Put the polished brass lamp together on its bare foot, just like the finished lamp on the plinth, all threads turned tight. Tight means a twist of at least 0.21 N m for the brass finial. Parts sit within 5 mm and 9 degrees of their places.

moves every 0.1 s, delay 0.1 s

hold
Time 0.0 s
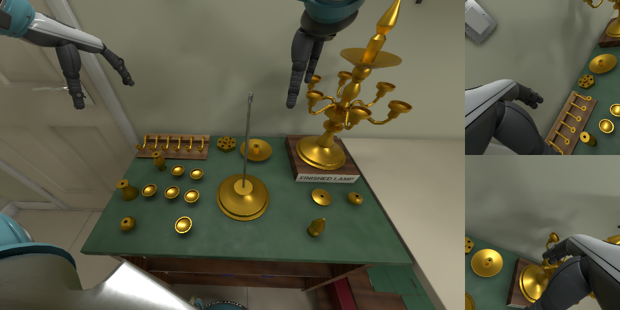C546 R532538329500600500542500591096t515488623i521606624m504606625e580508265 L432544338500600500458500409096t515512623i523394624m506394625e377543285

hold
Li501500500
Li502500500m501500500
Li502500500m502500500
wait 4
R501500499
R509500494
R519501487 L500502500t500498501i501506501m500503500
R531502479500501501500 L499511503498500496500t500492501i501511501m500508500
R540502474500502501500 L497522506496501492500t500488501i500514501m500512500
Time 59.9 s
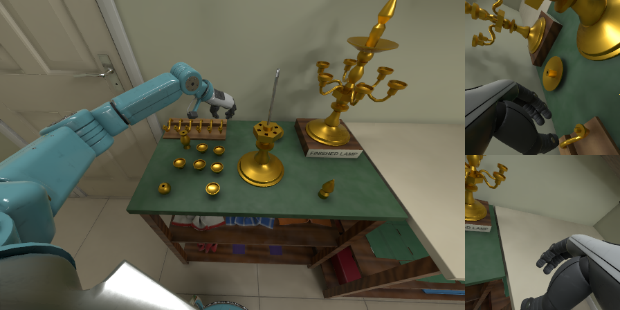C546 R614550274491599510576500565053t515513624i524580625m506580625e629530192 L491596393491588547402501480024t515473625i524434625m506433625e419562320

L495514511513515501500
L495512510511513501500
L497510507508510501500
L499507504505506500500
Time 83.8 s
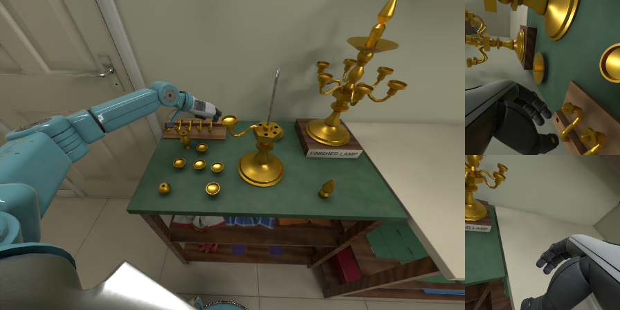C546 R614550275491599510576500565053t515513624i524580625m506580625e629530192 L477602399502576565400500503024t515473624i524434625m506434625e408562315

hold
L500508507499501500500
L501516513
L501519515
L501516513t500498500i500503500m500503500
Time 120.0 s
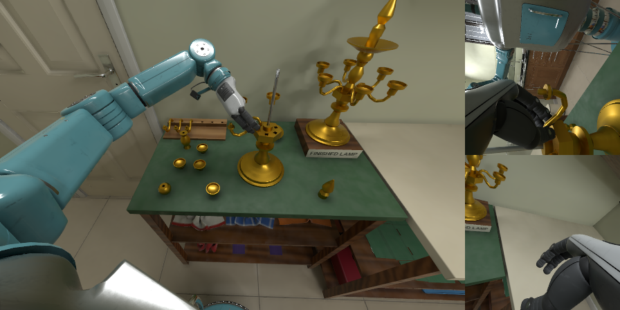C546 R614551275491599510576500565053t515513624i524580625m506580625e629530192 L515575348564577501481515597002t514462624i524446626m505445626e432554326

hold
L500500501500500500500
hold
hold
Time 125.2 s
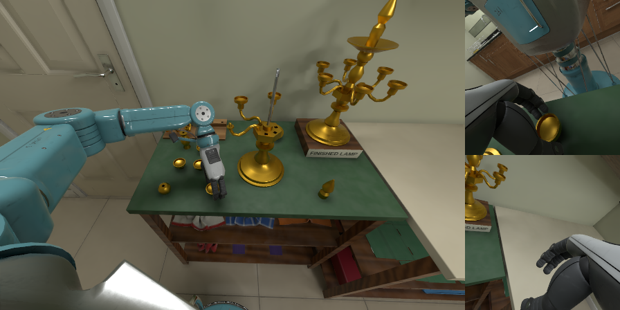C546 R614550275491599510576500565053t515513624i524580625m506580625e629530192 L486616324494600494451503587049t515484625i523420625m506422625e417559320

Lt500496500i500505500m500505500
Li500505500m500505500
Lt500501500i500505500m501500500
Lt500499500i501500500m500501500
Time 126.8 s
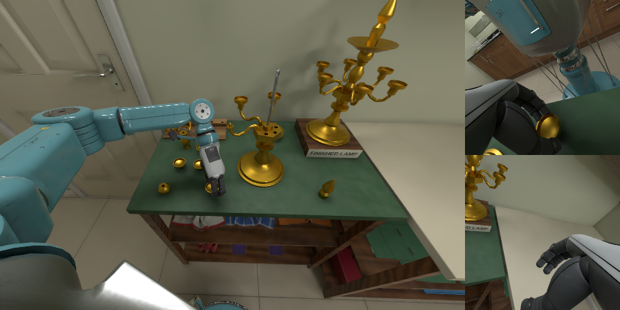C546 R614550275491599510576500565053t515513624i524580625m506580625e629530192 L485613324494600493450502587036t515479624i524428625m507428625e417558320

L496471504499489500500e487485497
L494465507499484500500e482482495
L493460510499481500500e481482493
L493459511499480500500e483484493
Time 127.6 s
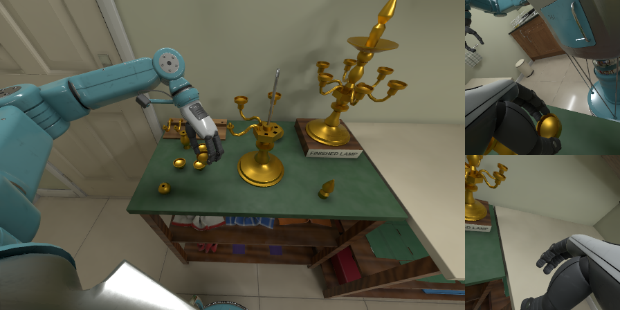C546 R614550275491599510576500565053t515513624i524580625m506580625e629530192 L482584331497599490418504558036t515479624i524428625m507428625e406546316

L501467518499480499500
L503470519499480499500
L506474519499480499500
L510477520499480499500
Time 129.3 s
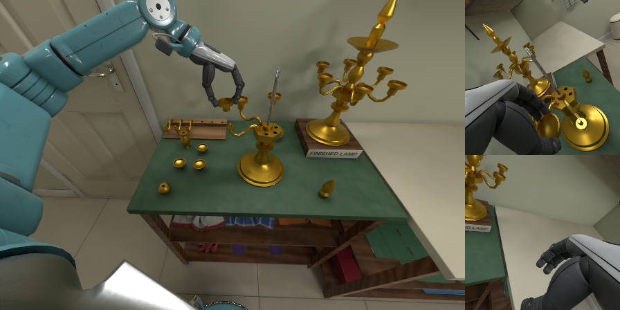C546 R614550275491599510576500565053t515513624i524580625m506580625e629530192 L496559355511599489403508475036t515479624i524428625m507428625e411536319

L506502476
L505503479500500501500
L504506486
L502509494
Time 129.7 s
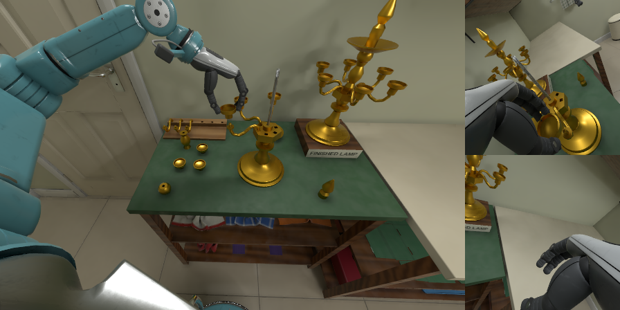C546 R614550275491599510576500565053t515513624i524580625m506580625e629530192 L498560347510599489403507475036t515479624i524428625m507428625e408536318

L501510498
L500508499
L500507500
L500507500
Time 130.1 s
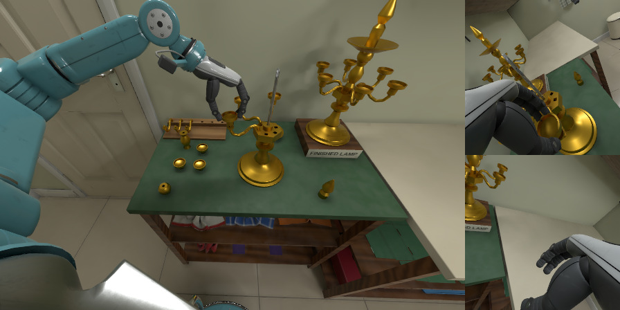C546 R614550275491599510576500565053t515513624i524580625m506580625e629530192 L499563345510599489403507475036t515479624i524428625m507428625e408537318

hold
hold
L501500500
hold
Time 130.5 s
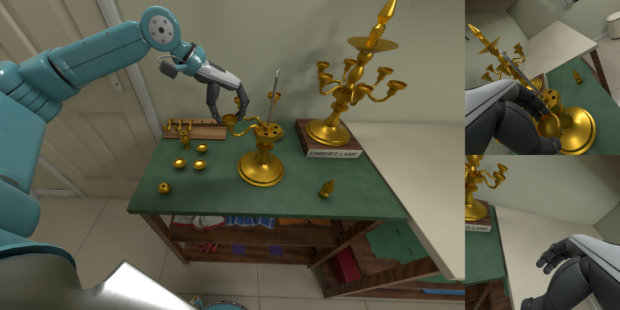C546 R614550275491599510576500565053t515513624i524580625m506580625e629530192 L499565345510599489403507475036t515479624i524428625m507428625e407538317

hold
hold
Lt500488497i500506499m500506498
Lt500496500i500502500m500502500
Lt500501500i500499500m500499500
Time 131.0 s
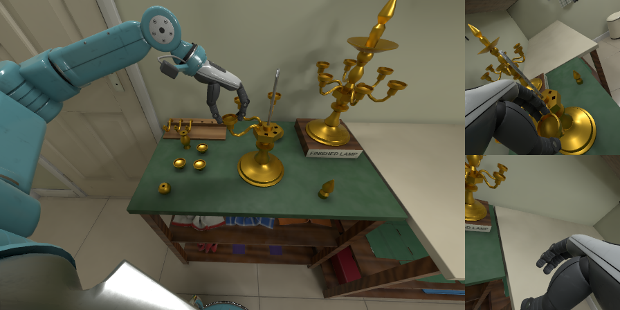C546 R614550275491599510576500565053t515513624i524580625m506580625e629530192 L499565345510599489403507475036t515479624i524428625m507428625e408538318

Lt500501500i500498500
Lt500501500i500498500m500498500
Lt500502500i500497500m500497500
Lt500505500i500494500m500493500
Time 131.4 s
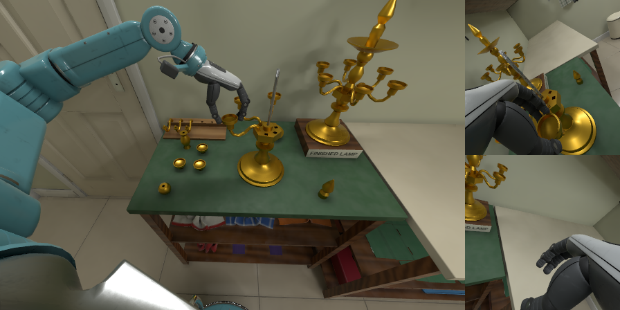C546 R614550275491599510576500565053t515513624i524580625m506580625e629530192 L499565345510599489403507475041t515482625i524426625m507427625e408538318

Lt500508500i500493500m500492500
Lt500506500
hold
hold
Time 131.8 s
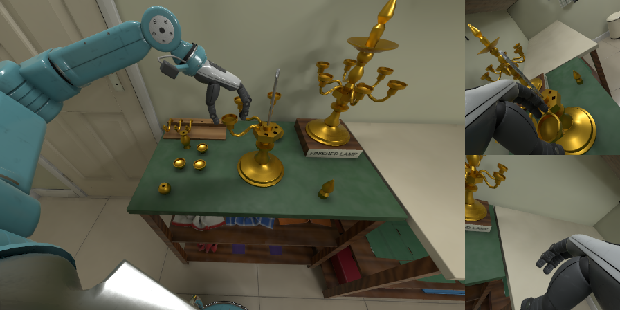C546 R614550275491599510576500565053t515513624i524580625m506580625e629530192 L499565345510599489403507475055t515489625i524418625m507418625e408538318

hold
L499498500
L498488501
L497478503t500496500i500503500m500503500
L497475503t500490500i500509500m500509500
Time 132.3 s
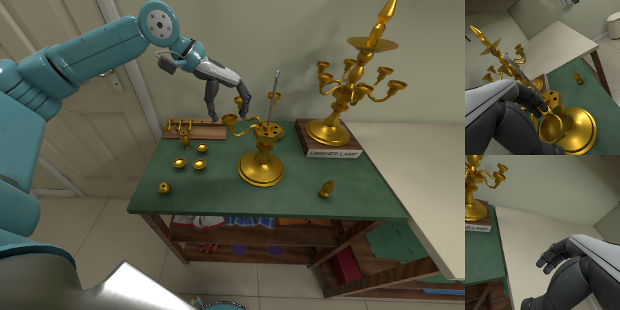C546 R614550275491599510576500565053t515513624i524580625m506580625e629530192 L499562345510599489403507475055t515489625i524418625m507418625e408538318

L496479506501500500500t500487500i500512500m500512500
L490490515504502501500t500488500i500512500m500512500e501493500
L483501525507504502500t500498499i500501500m500501499e497497498
L475510534510506503500t500494499i499503500m500504499
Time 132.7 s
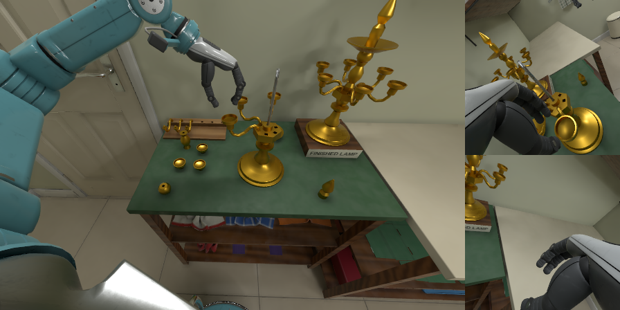C546 R614550275491599510576500565053t515513624i524580625m506580625e629530192 L495556350509599492403507477030t515476625i524431625m507431626e409535318

L470516540512506503500t500497500i500503500m500503500
L468522540513506503500t500497500i500503500m500503500
L468527537514506503500t500501500
L469533533515506504500t500498500i500501500m500501500
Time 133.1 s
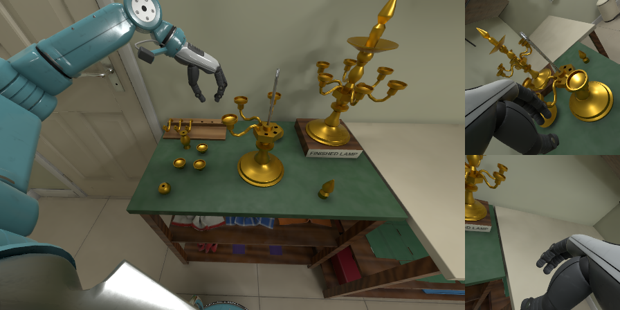C546 R614550275491599510576500565053t515513624i524580625m506580625e629530192 L483563366505600509401506487025t515473624i524433625m507433625e406537317

L469538530516505503500t501492498i499504499m500504499
L470541527516505503500t500499500i500501500m499500500
L470541527517504503500m500499500
L471540528518504502500m500498501e487509490
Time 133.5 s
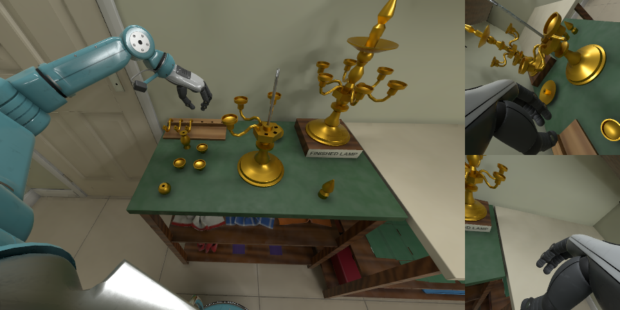C546 R614550275491599510576500565053t515513624i524580625m506580625e629530192 L470579379502595530400504496020t516470623i523435625m506435625e401543313

L472540529518504502500
L473539530518503502500i500499500
L474538530518503502500
L481530525516502501500
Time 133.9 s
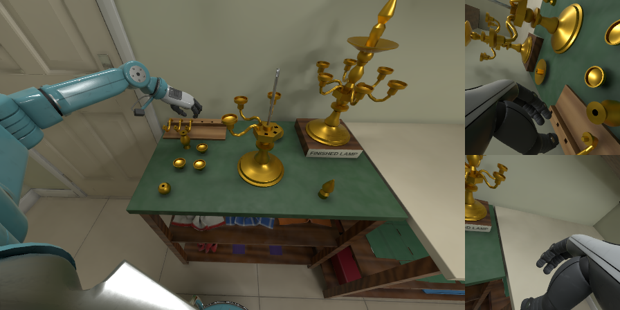C546 R614550274491599510576500565053t515513624i524580625m506580625e629530192 L458595392502585553400501501023t515472624i524434625m506433625e397547310

L488522518512502501500
L495512509
L498504503502500500500
hold
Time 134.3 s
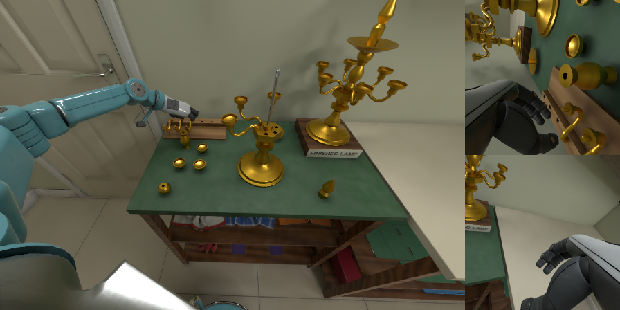C546 R614550274491599510576500565053t515513624i524580625m506580625e629530192 L454602399502577564400500504024t515472624i524434625m506433625e397552309

hold
hold
hold
L501508507
L502516513500501500500
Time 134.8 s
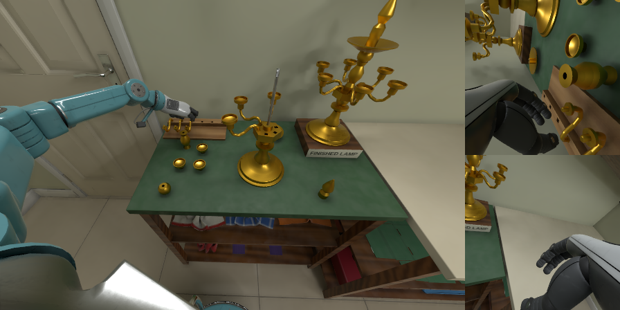C546 R614550275491599510576500565053t515513624i524580625m506580625e629530192 L454602400502577564400500503024t515472624i524434625m506433625e397552309

L502520515
L501516514t500498500i500502500m500503500
L501514512i500501500m500502500
L501511510t500494499i500502500m500503499
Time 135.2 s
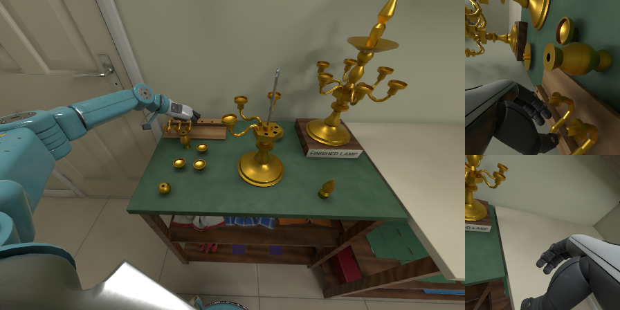C546 R614550275491599510576500565053t515513624i524580625m506580625e629530192 L454609405503577564400500504022t515471624i524434625m506435625e403557313

L500508506t500501500i500499500m500501500
Lt500497499i500502499m500503499
Lt500501500i500501500m500501500
Lt500499500
Lt500495499i500502500m500502499
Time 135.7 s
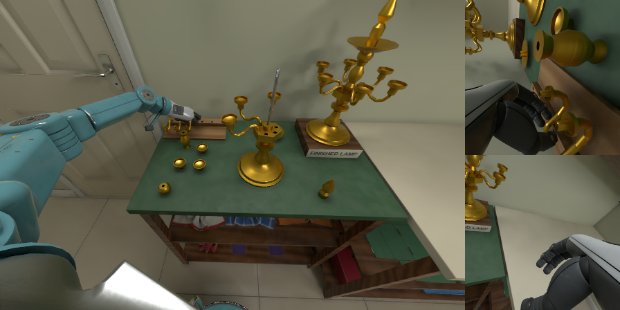C546 R614550275491599510576500565053t515513624i524580625m506580625e629530192 L455612408503577564400500504017t515469623i524436625m506437625e407559315

Lt500498501i500503501m500504501
Lt500498501i500504501
Lt500499501i500504500m500504501
Lt500497500i500507499m500506499
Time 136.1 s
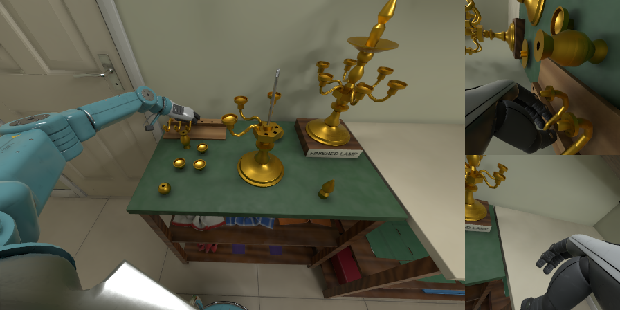C546 R614550275491599510576500565053t515513624i524580625m506580625e629530192 L455612408503577564400500504011t515466624i524439626m506441626e407559315

Lt500496500i500506499m500506499
Lt500496500i500505500m500503500
Lt500501500i500504500m500500499
L500500500t500497499i499500500m500502499
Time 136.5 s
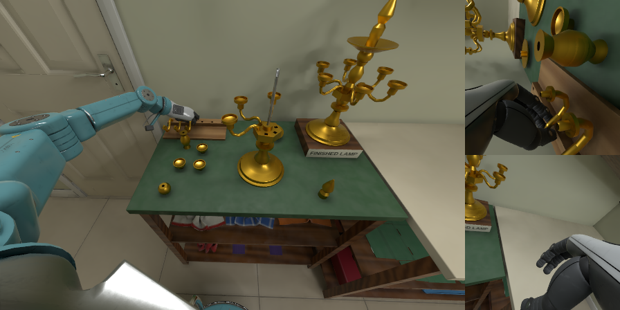C546 R614550275491599510576500565053t515513624i524580625m506580625e629530192 L455612408503577564400500504005t515465625i524445626m507444626e407559315

Lt500492498i499502499m499505498
Lt501486496i499504498m499507498
Li499505498m499507497
Lt501486495i499506497m500508496
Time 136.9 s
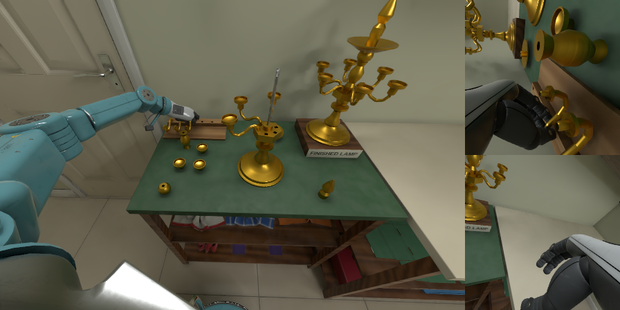C546 R614550275491599510576500565053t515513624i524580625m506580625e629530192 L455612408503577564400500504003t515463624i524445625m506445626e407559315

Li499506498
hold
hold
L500491500
L500482500
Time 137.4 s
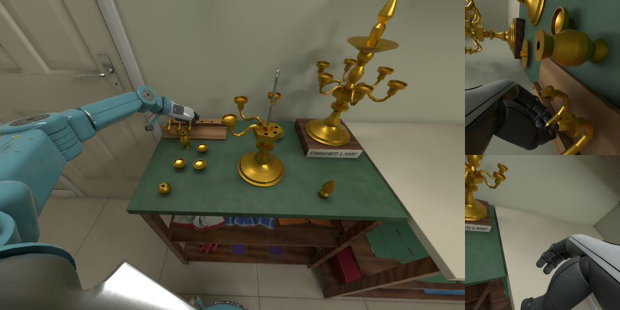C546 R614550275491599510576500565053t515513624i524580625m506580625e629530192 L455612408503576564400500504002t516463624i524446625m507445625e407559315

L500473499
L501469497499501499500
L507465490498502498500e490482497
L514463481496502497500
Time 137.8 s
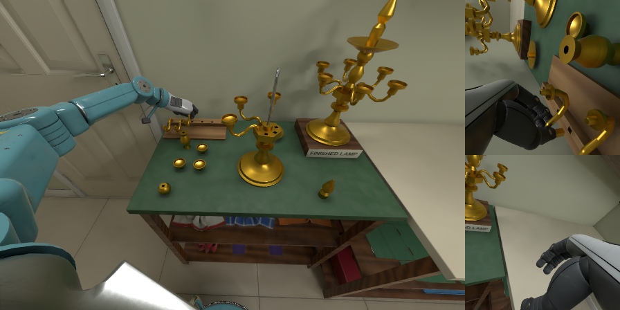C546 R614550275491599510576500565053t515513624i524580625m506580625e629530192 L455602407504577564400501505002t516463624i524446625m507445625e405555314

L519462474495503497500
L522462470495503496500
L524462469496503496500
L525464468496503496500
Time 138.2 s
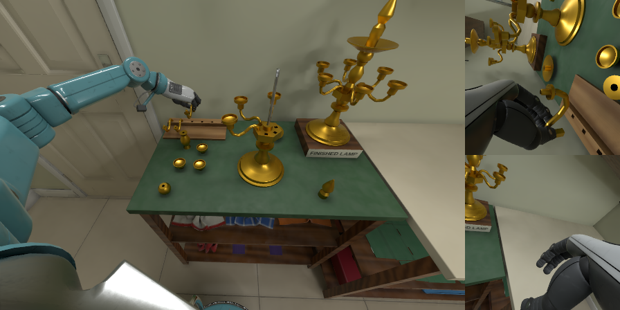C546 R614550275491599510576500565053t515513624i524580625m506580625e629530192 L462587397509580559400505508002t516463624i524446625m507445625e399548312

L526465468495503496500
L526466467495503497500
L528467467496504497500
L528468467496504497500e501489501
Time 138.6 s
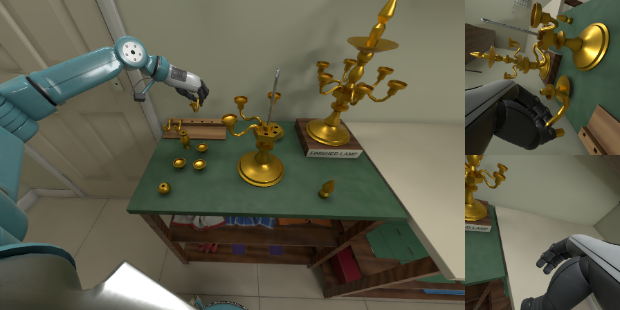C546 R614550275491599510576500565053t515513624i524580625m506580625e629530192 L473572384515583554401511512002t516463624i524446625m507445625e397544310

L529470466495503497500e502488502
L531471466495503497500
L532475466496503497500
L534477465496503497500
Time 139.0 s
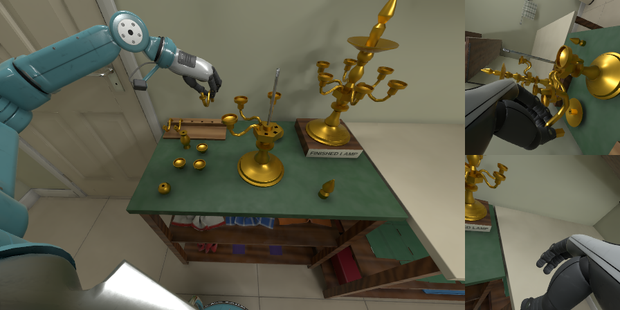C546 R614550274491599510576500565053t515513624i524580625m506580625e629530192 L485560369521585548402516515002t516463624i524446625m507445625e398539311

L535482464495503497500
L538487464495504497500
L539498466496504497500
L539508468496504497500e518499511
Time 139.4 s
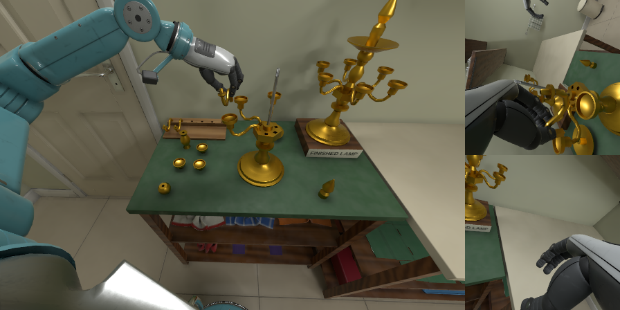C546 R614550274491599510576500565053t515513624i524580625m506580625e629529192 L500552354526587542404520518002t516463624i524446625m507445625e403537315

L537519471495504497500e517502510
L534526474496504497500
L526526481496503498500
L517520488497502498500
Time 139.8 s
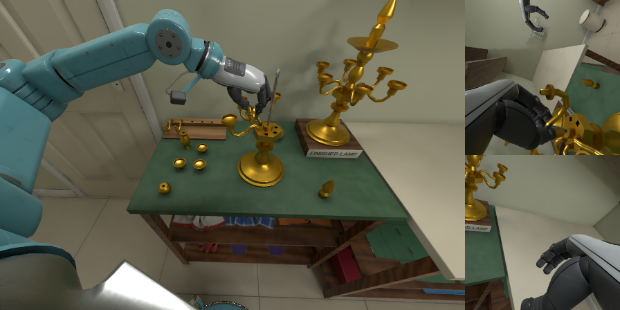C546 R614550275491599510576500565053t515513624i524580625m506580625e629530192 L516559342532588535406525522002t516463624i524446625m507445625e410539319

L508511494
hold
hold
L500500500
